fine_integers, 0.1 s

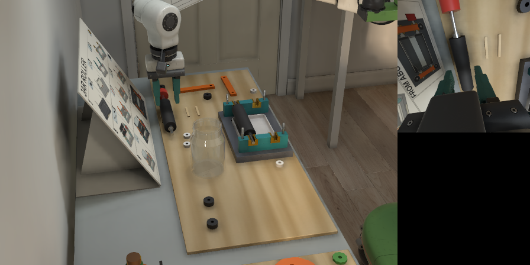R 876 -30 74, 0 0 -100, -100 -9 0, 40. Base. Camera 884 1283 796, -6 -84 -54, -100 8 -3
87618,-2965,7381,23128,-21197,2,4016,0,0,0

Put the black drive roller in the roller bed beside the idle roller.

87727,-2861,6641,23122,-21205,14,4016,19,21,-2
